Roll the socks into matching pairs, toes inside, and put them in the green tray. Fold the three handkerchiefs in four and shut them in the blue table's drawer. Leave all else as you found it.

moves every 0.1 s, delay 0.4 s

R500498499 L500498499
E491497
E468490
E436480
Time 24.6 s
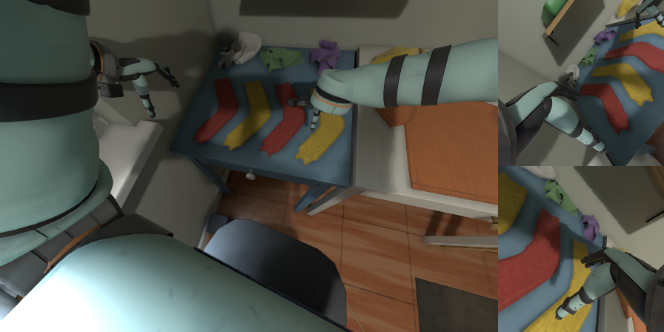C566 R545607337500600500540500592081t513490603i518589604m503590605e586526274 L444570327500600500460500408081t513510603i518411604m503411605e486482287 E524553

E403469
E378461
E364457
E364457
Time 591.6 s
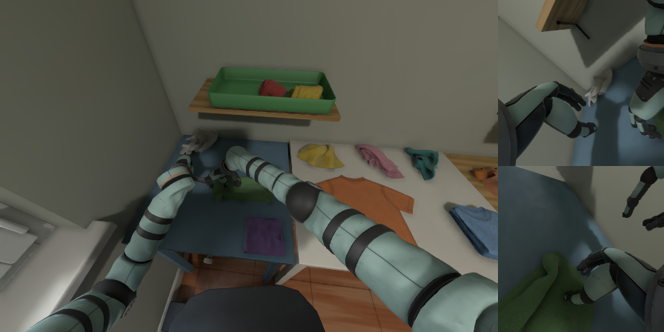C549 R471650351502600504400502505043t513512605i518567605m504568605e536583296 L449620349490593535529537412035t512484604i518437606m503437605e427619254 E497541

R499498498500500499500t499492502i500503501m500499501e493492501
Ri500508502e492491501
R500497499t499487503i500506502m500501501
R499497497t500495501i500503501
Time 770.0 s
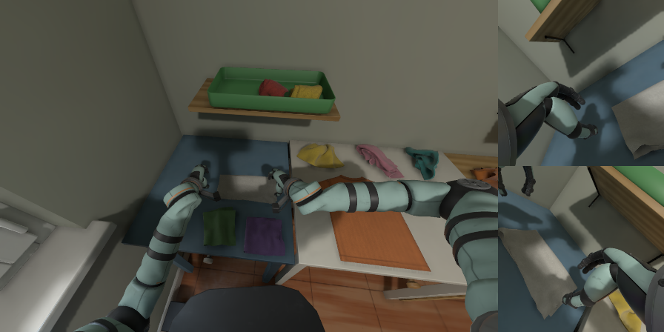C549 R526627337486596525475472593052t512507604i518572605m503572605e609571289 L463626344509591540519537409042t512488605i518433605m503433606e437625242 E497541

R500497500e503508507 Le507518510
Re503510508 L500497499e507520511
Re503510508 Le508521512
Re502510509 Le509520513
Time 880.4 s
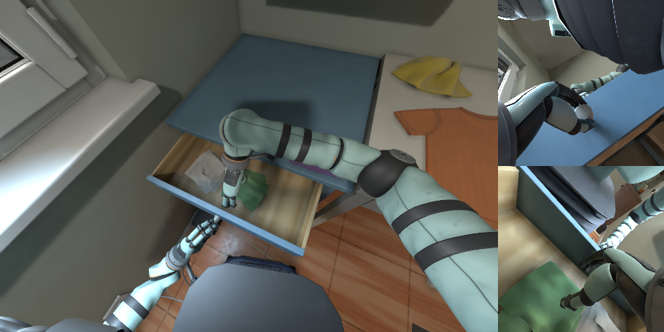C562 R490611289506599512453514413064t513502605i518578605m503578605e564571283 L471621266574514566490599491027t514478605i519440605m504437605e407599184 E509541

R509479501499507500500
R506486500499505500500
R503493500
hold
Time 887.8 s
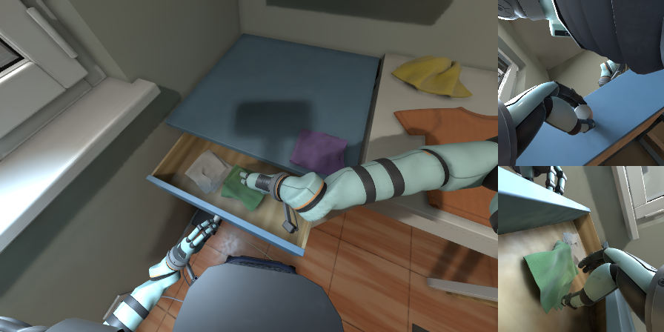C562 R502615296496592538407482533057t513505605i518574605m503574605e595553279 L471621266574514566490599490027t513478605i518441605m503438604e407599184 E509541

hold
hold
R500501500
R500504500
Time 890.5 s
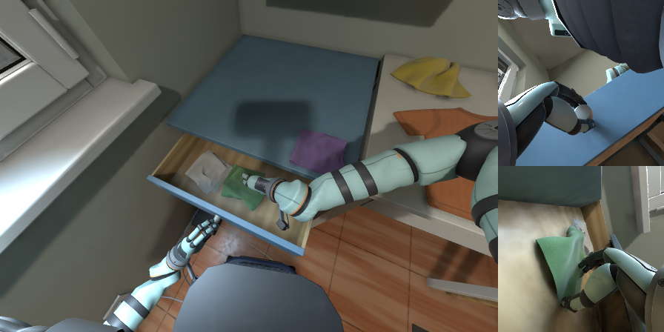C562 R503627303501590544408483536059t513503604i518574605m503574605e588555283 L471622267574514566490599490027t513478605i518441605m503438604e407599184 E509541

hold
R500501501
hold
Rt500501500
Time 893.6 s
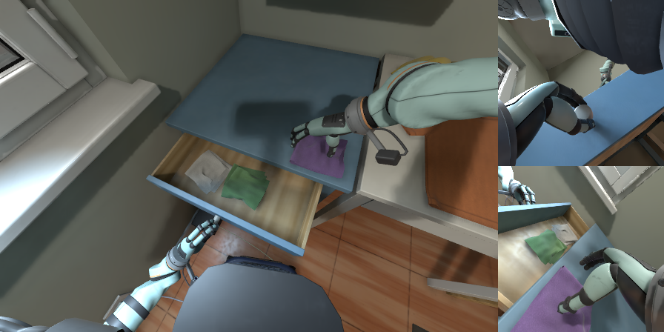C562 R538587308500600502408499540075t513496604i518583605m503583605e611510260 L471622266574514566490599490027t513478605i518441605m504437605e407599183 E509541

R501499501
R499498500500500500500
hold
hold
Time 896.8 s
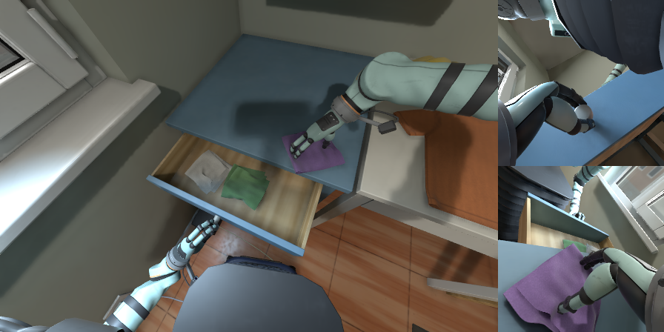C562 R540599313498600499406498466076t512495605i518584605m503584605e607537272 L471622266574514566490599490027t513478605i518441605m504437605e407599184 E509541

R498499497500489500500
R498499498500489500500
R498499497500488500500t499501500
R498499497500489500500
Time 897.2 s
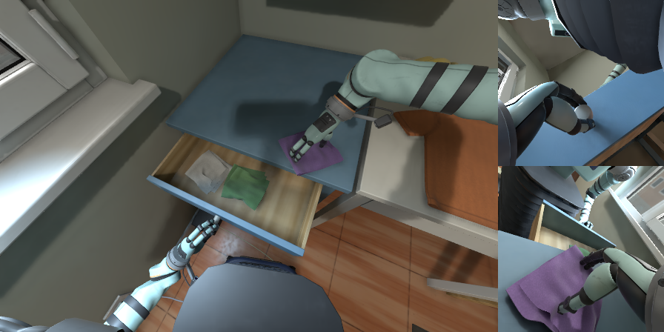C562 R539599313499600499413498450077t512495604i518584605m503584605e604540274 L471622266574514566490599490027t513478605i518441605m504437605e407599184 E509541

R497499497500489500500
R497499497500488500500
R498499497500488500500
R498499496500488500500
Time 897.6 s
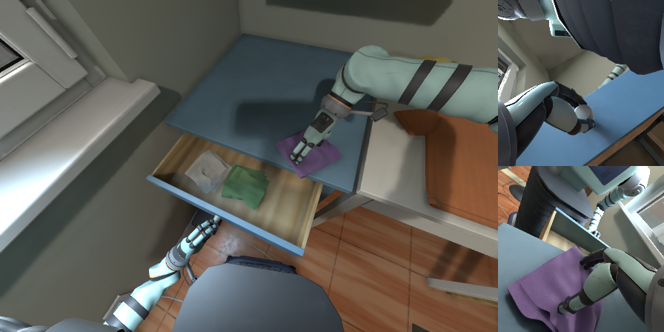C562 R538598311499600499423498436077t513495604i518584605m503584605e601541276 L471621266574514566490599490027t513478605i518441605m504437605e407599183 E509541

R498499496500487500500t500500501
R498499496500486500500
R497499496500487500500
R497499495500489500500
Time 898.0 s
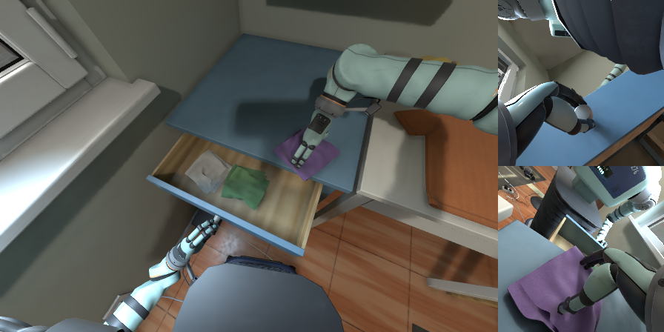C562 R537598310499600499436498423077t512495604i518584605m503584605e598541279 L471621266574514566490599490027t513478605i518441605m504437605e407599183 E509541

R496499494500493500500
R495499493
R494499493t499502500
R494499494
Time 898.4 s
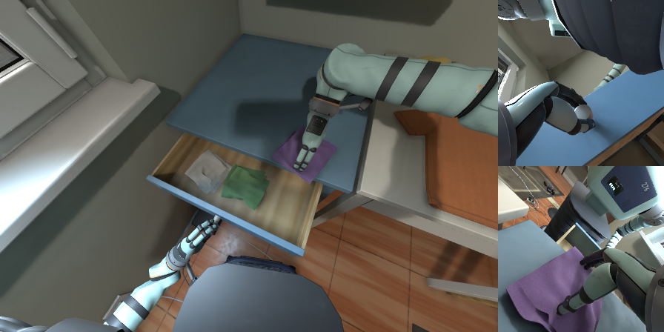C562 R536598309499600499453499412078t513494604i518584605m503584605e594541281 L471621266574514566490599490027t513478605i518441605m504437605e407599183 E509541

Rt500503500
R499499498t500502501
hold
hold
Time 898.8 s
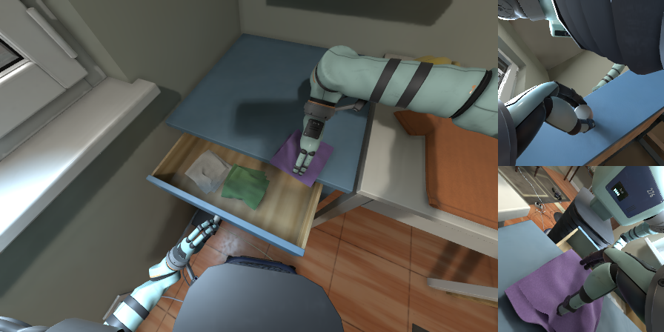C562 R534598306499600499456499410078t513494604i518584605m503584605e593542281 L471621266574514566490599490027t513478605i518441605m504437605e407599183 E509541

hold
hold
hold
R499499497499500501500
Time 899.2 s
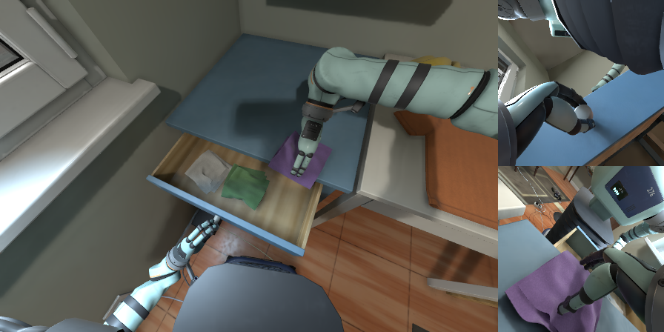C562 R534598306499600499456499410077t512495605i518584605m503584605e593542281 L471621266574514566490599491027t513478605i518441605m504437605e407599183 E509541

R497498494498500501500
R495495492t501501500
R493491490501501499500
R491489488503502499500
R490489487504503498500t500499500i500498501
R490494488506503497500i500499500
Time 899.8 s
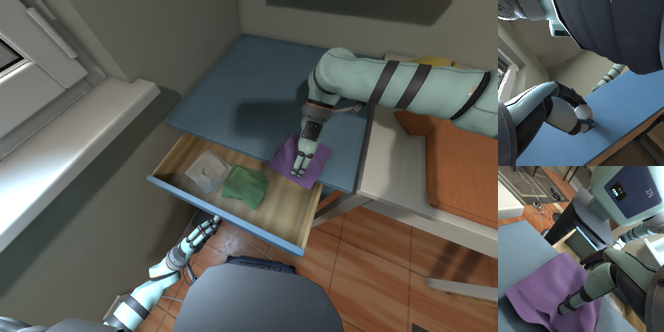C562 R533598304498600497456497410077t512495605i518584605m503584605e594541281 L471621266574514566490599490027t513478605i518441605m504437605e407599183 E509541

R491499488508502496500
R491502488510502494500t500505501i500497501m500498500
R491504489512503493500t500501500i500499500m500499500
R492504490513502493500t500501500i500497500
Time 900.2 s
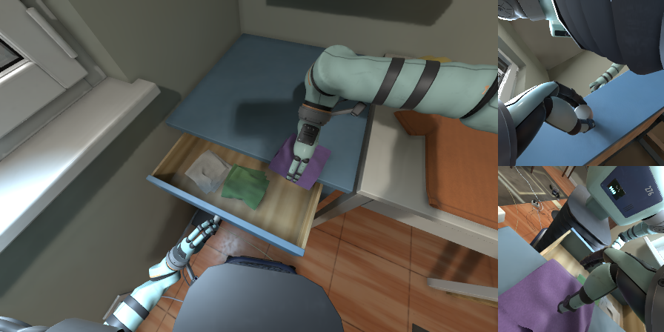C562 R529594300501600503453503412076t513495605i518584605m503584605e595538280 L471621266574514566490599491027t513478605i518441605m504437605e407599183 E509541

R494504492513501493500t500506501i500495500m500498500
R496505494513501493500t500499499i500502500m500499500
R498506496512501493500t500498499m500501500
R499506498512500493500
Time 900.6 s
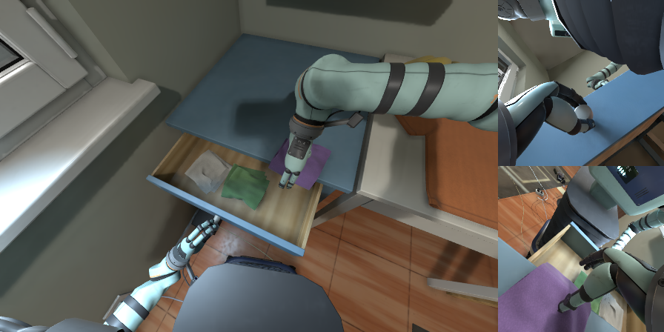C562 R525596296511598519451522416072t513497605i518581606m503583605e594536280 L471621266574514566490599491027t513478605i518441605m504437605e407599183 E509541

R500507499513500493500i500502500
R500506500513500493500
R500505500512500493500t500499500 Lt501479493m500507498
R500504500510500493500
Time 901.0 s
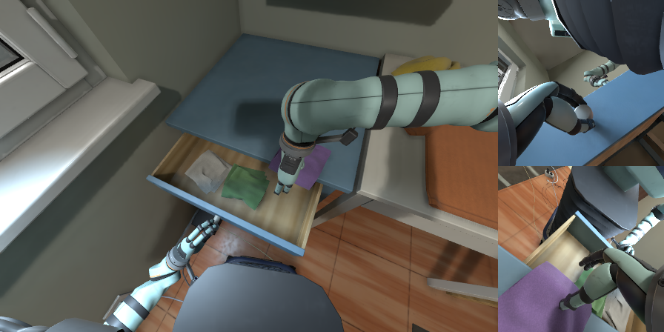C562 R524599294522590537454543423073t513497605i518582606m503582605e591533282 L471621266574514566490599491027t513478605i518441605m504437605e407599183 E509541

R501502501509500494500t500502500i500498500m500498500
R503501504509500495500t500504501i500499500m500499500
R505499507508500495500t500509501i499497501m500498500
R505499507506500496500t500504500i500497500m500496500
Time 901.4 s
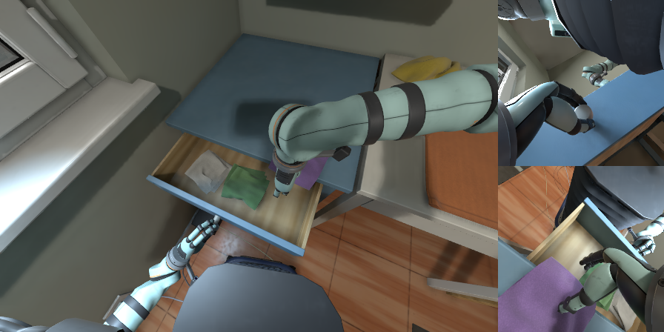C562 R525602295531579553460562432076t513495604i518584606m503583605e586531284 L471621266574514566490599491027t514478605i518441605m504437605e407599183 E509541

R504499506505500497500m500495500
R503498504t500501499i500494499m500495500
Rt500503500i500497499m500495500
R500497499501500500500t500504500m500495500
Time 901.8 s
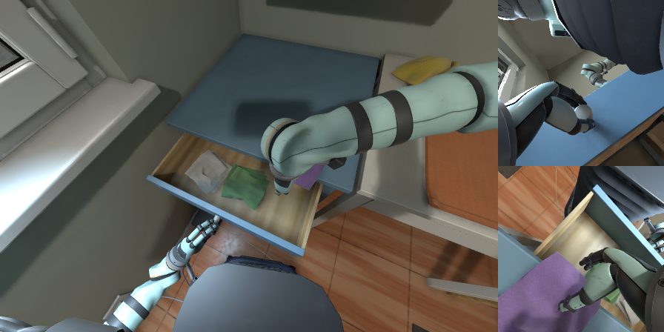C562 R526602298537570562464572440071t513499605i518582606m503582605e583530284 L471621266574514566490599491027t514478605i518441605m503437605e407599183 E509541

Rt500505500i500496500m500495500
R499497499i500495500m500495500
R499496498t500506500i500493500m500495500
R499496498t500504500m500495500
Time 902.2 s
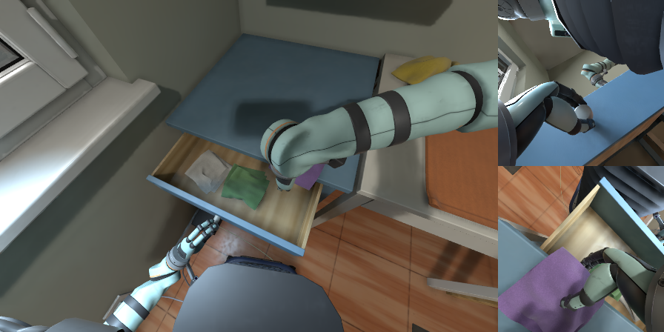C562 R527602300538566565466575443060t513503605i518576605m503576605e583529284 L471621266574514566490599491027t514478605i518441605m503437605e407599183 E509541

R499496498499500500500t500506500i500495500m500495500
Rt500504500i500495500m500495500
R500497498t500504500i500495500m500495500
Rt500504500i500495500m500495500
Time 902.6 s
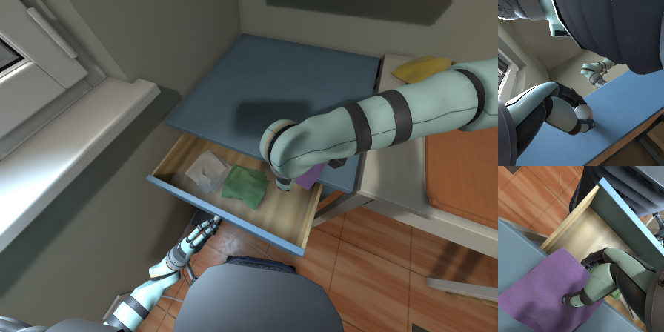C562 R527601299538566565466576444049t513508605i518570605m503570605e583528284 L471621266574514566490599491027t514478605i518441605m503437605e407599183 E509541

Rt500504500i500496500
Rt500500499i500499500m500499500
R500498499t500505499i500496499m500498499
Rt500501500i500499500m500499500
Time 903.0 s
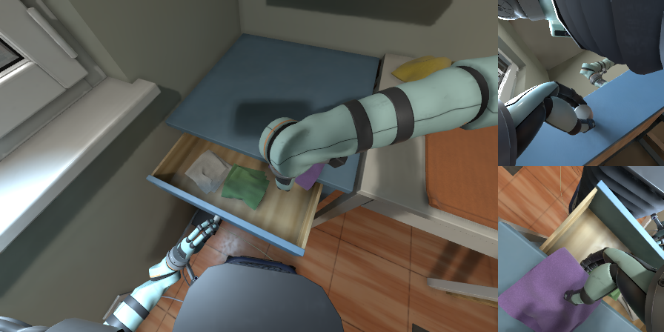C562 R527600299538566564466575443039t513513605i518565605m503564605e583528284 L471621266574514566490599491027t514478605i518441605m503437605e407599183 E509541

Rt500504500i500497500m500498500
Rt500499500i500501500m500500501
Rt500501500i500499500
R499499499500500501500t500506499i500496499m500498499
R499498498t500502500i500497500m500497499
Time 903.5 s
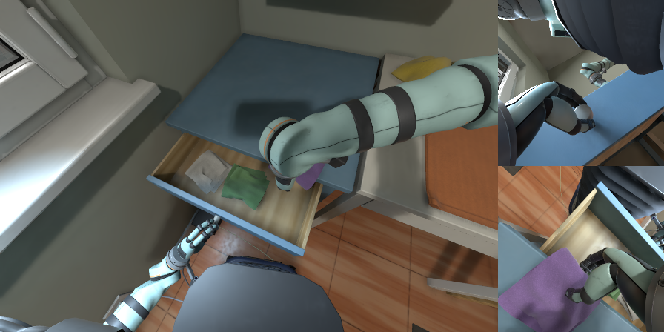C562 R527600299538566564466575443030t513518604i518560605m504560605e583527284 L471621266574514566490599491027t514478605i518441605m503437605e407599183 E509541

R500498498499500501500t500502500i500499500m500498499
R500498498t500498501m500500501
R499498498498500500500t500504501i500497501m500496501
R499497497498500501500t500509500
Rt500505500i500495500m500494500
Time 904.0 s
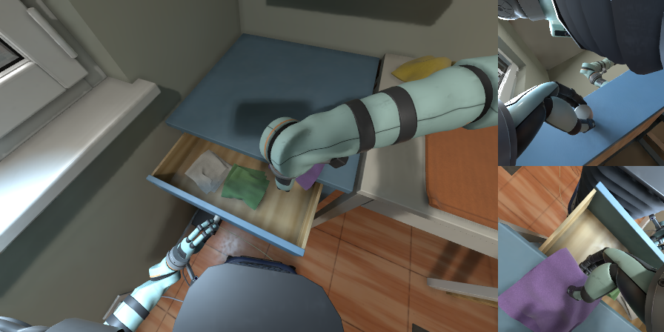C562 R527600298538567564465574442025t513521604i518558605m504558605e583528284 L471621266574514566490599491027t514478605i518441605m503437605e407599183 E509541

R499498498499500501500t500505500i500493500m500494500
R499498498498500501500t500504500i500493500m500494500
R499498498i500494500m500494500
Rt500505500i500493500m500494500
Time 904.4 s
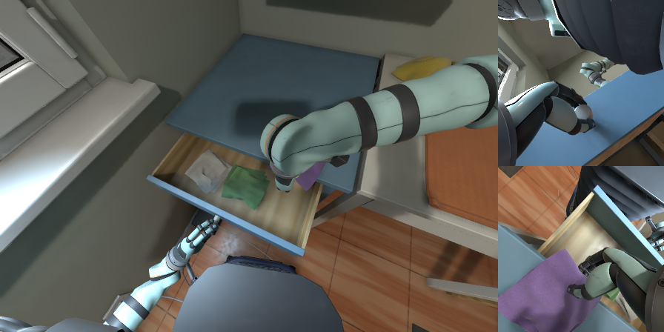C562 R526599298537569562465572441016t513526604i518555606m504555606e584528284 L471621266574514566490599491027t514478605i518441605m503437605e407599183 E509541

Rt500505500i500493500m500494500
Rt500505500i500493499m500494499
Rt500506500i500492498m500493499
Rm500493499
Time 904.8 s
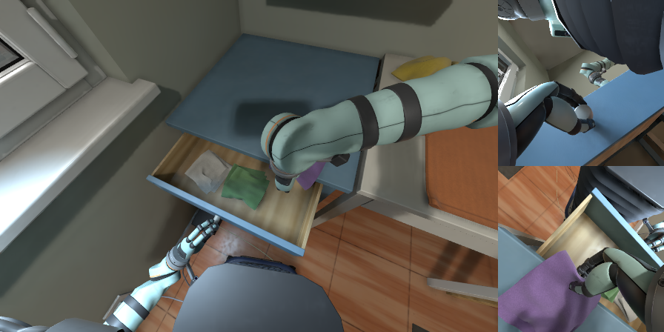C562 R526599297536570561464571440007t513529605i518548606m504549606e584528284 L471621266574514566490599491027t514478605i518441605m503437605e407599183 E509541

Rt500508498i499494498m500497499
Rt501516495i498489496m500495497
Rt501522491i498485493m501492495
Rt502523491
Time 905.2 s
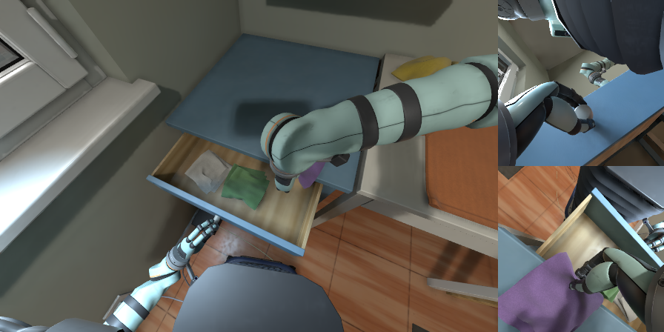C562 R526599297536570561464571440000t513530606i518543606m503543607e584528284 L471621266574514566490599491027t514478605i518441605m503437605e407599183 E509541

hold
hold
hold
hold
hold
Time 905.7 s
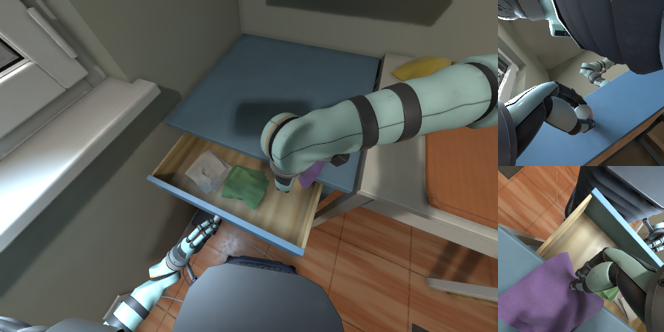C562 R526599297536570561464571440000t513531606i517542605m504543606e584528284 L471621266574514566490599491027t514478605i518441605m503437605e407599183 E509541

R501499499
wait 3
R498502496497499502500
R497506491493499504500
R496511487489498506500
R495514485487497507500
